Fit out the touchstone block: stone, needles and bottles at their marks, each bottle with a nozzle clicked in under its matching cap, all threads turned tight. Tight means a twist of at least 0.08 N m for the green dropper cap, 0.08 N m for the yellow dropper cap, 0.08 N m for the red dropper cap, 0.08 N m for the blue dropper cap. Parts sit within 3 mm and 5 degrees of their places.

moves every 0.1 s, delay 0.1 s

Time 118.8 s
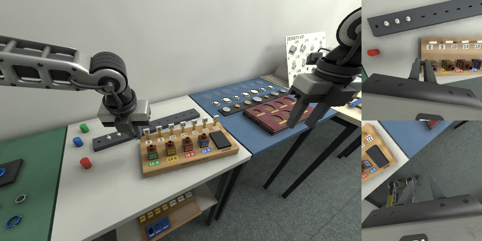C539 R574558321500600500600500504040e618510264 L468574327499597523600501501011e405502287

L524503491499507499500
L510508496500503499500
L503506499
hold
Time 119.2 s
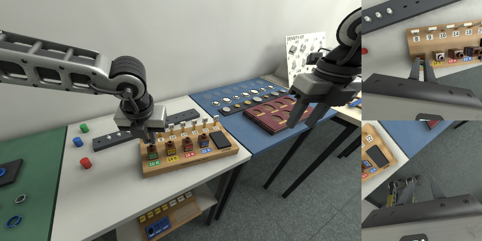C539 R574558321500600500600500504040e618510264 L475576324502597522600500494011e409502290

L500500500
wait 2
L499502500
L499504500
L500505500
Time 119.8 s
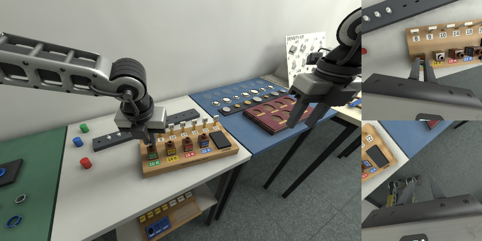C539 R574558321500600500600500504040e618510264 L475577324502597522600500494011e408503290

L500505500
L500506500
L499507500
L499508500
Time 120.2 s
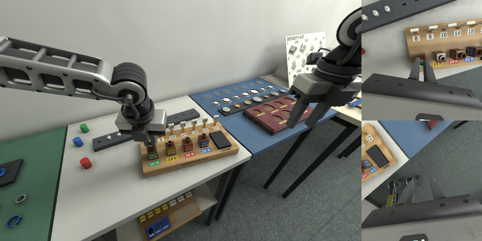C539 R574558321500600500600500504040e618510264 L475579324502597523600500494011e409504291

L499510500
hold
hold
L499511500
L499513500
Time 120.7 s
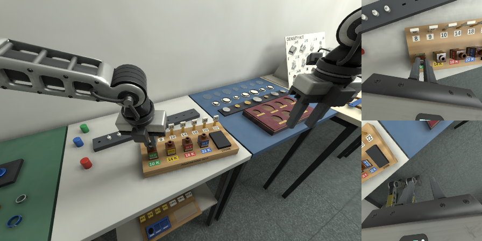C539 R574558321500600500600500504040e618510265 L475579324502597523600500494011e409504291

hold
hold
L499507499
L499503500
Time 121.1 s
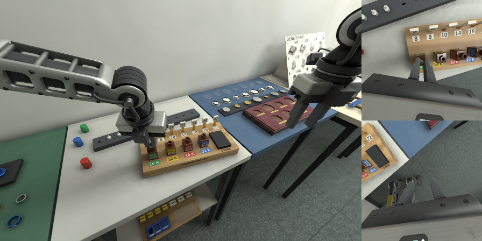C539 R574558321500600500600500504040e618510265 L475580324502597523600500494011e409504291

L500499500
L500497500
L500496500
L500498500
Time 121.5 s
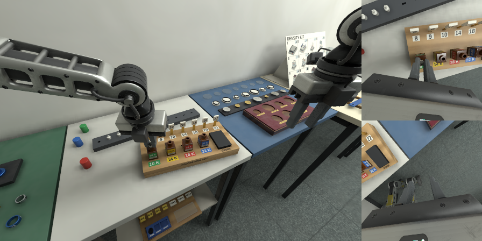C539 R574558321500600500600500504040e618510264 L475579324502597522600500494011e409504291

L500501500
L500503500
L500503500
L500501500500500500510
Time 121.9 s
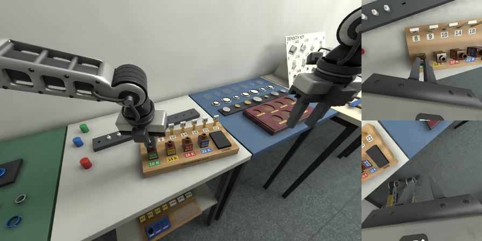C539 R574558321500600500600500504040e618510264 L475580324502597522600500494011e409504291

hold
hold
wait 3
L500490500
L499480500
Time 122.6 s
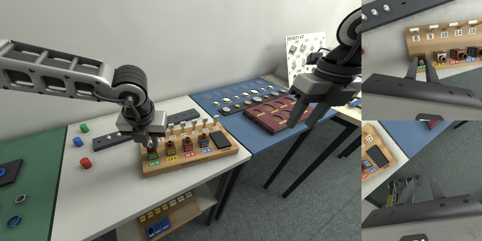C539 R574558321500600500600500504040e618510264 L475579324501598522600500494021e409504291

L495473502500498500500
L488474506500496500500e493487490
L475488513500492500500
L464505519500488500500
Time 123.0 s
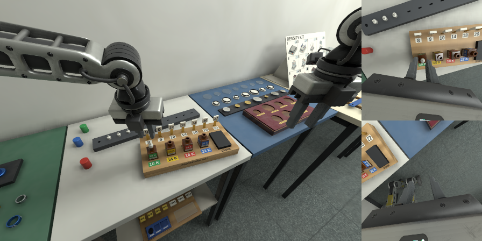C539 R574558321500600500600500504040e618510264 L471569326501597523600500499021e404500287

L457514521500486500500
L456516522500486500500
L455517523500485501500
L455517523500485501500
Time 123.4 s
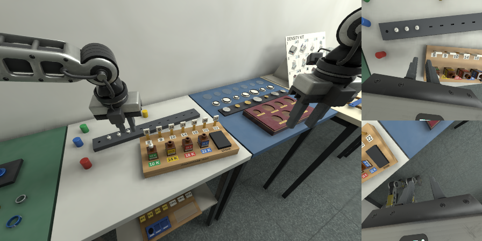C539 R574558321500600500600500504040e618510264 L452574336496597522598500520021e396506283

L456516522500485500500e489509494
L458517520500486500500
L468517516501490500500
L480518510501494501500
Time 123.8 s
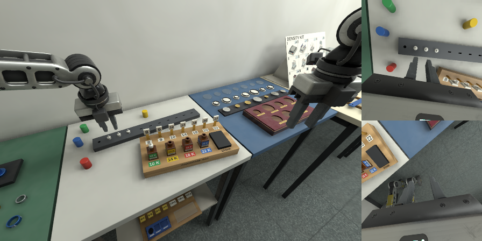C539 R574558321500600500600500504040e618510264 L434582345491598520591500540021e392510281

L490517505500497501500
L496515502500498500500
L499509501
hold
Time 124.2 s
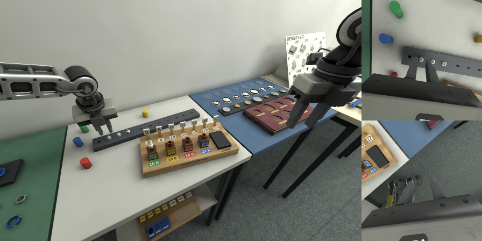C539 R574558321500600500600500504040e618510264 L429589347490598520589500545021e392513282

hold
L501500500
hold
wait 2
L500506500
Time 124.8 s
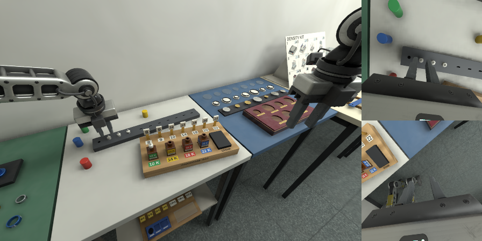C539 R574558321500600500600500504040e618510264 L430589347490597520589500545021e392513282

L500512500
L499514501
L500512501
L500507500
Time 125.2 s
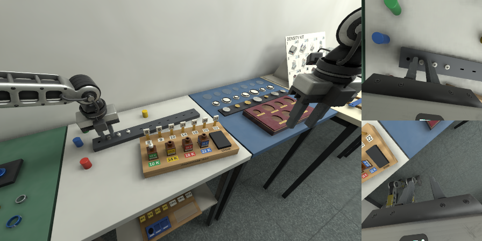C539 R574558321500600500600500504040e618510264 L430595347490597520589500545021e393516283

hold
hold
L500500500500500500479
hold
hold
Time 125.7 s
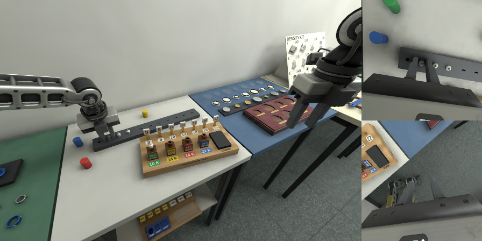C539 R574558321500600500600500504040e618510264 L429595347490597520589500545012e393516283

hold
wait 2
L501490499
L503480499500501500500
L509472497500503500500
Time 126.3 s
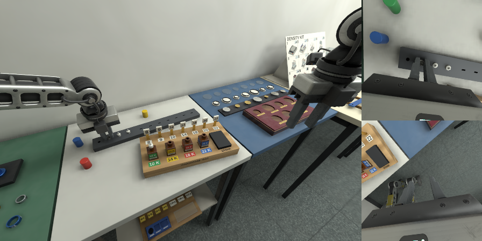C539 R574558321500600500600500504040e618510264 L430592347490597520590500545011e393514283

L517470495500504500500e504483498
L529475491500507500500e509483502
L540483487500510500500
L547489486500512500500
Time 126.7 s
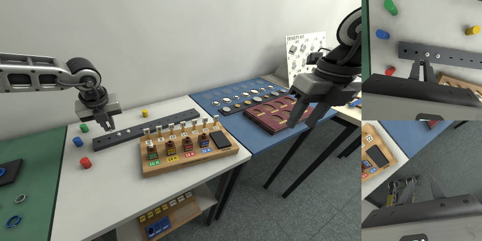C539 R574558321500600500600500504040e618509264 L440581344492597521593500536011e396507283

L550492485499513500500
L551493484499513500500
L552494484500513500500
L552493484500513499500e528491513
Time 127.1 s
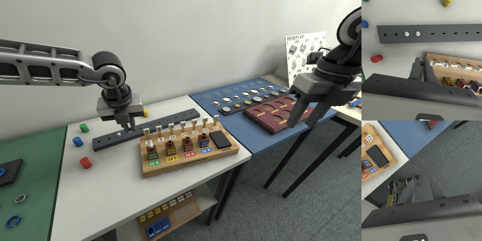C539 R574558321500600500600500504040e618509264 L462577337496597522598500518011e406505290

L551493484500513499500
L548494485500512500500
L542497486500510500500
L528502491500507500500
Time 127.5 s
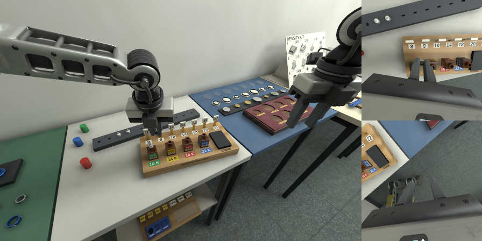C539 R574558321500600500600500504040e618510264 L484574330500597522600501499011e419502295

L513507496
L504507499500501499500
hold
hold
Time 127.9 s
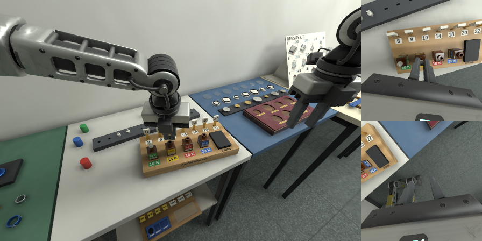C539 R574558321500600500600500504040e618510264 L489576328501597523600500494011e422503296

hold
hold
L499502501
L499504501
L500505500
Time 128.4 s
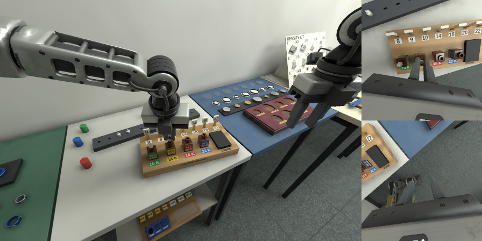C539 R574558321500600500600500504040e618510264 L489577329501597523600500494011e422504296

L500505500
L500505500
L500507500
L500509500
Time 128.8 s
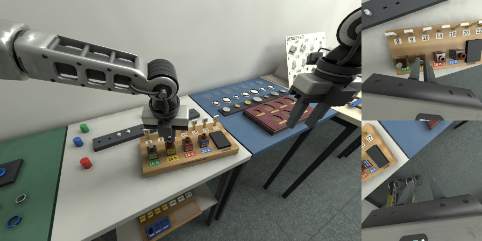C539 R574558321500600500600500504040e618510264 L489578329501597523600500494011e422504297

L500511499
hold
hold
hold
L500505500
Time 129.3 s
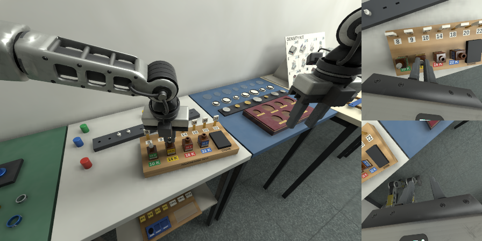C539 R574558321500600500600500504040e618510265 L489579329502597524600500494011e422504297

L500501499498500500510
L500500499
L500500500500500500500
hold
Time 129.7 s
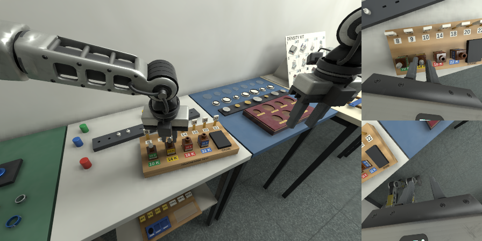C539 R574558321500600500600500504040e618510264 L489579328501597522600500494021e422504296

L500499500499500500500
L500498500494500500500
L500496499488500501500
L500495498485500501500
